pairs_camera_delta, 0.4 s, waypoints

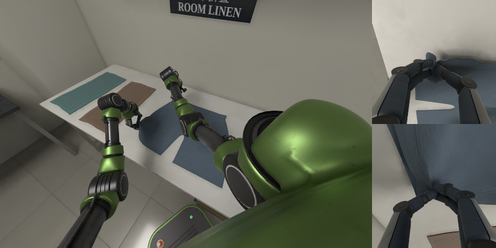R -64 -183 959, -1 63 77, -57 63 -52, 0, tips 0 -3 140, 12 7 143, -12 9 144. L -297 2 785, -1 64 77, 51 -66 55, 0, tips 0 7 141, 12 -9 144, -12 -9 144. Base. Head -35 50. Camera 1489, 0 -64 -77

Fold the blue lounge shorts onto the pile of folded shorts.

R: position x=+10 y=-10 z=-19 rotation rx=+2.0 ry=-4.5 rz=+0.0 thumb thumb_x=+0 thumb_y=+18 thumb_z=-10 index index_x=+0 index_y=-16 index_z=-8 middle middle_x=+0 middle_y=-19 middle_z=-9 | L: position x=+34 y=-15 z=-46 rotation rx=+1.5 ry=-0.2 rz=+5.5 grip=+1 thumb thumb_x=+0 thumb_y=-20 thumb_z=-11 index index_x=+0 index_y=+19 index_z=-9 middle middle_x=+0 middle_y=+18 middle_z=-8 | base forward=+0 left=+0 turn_left=+0.0
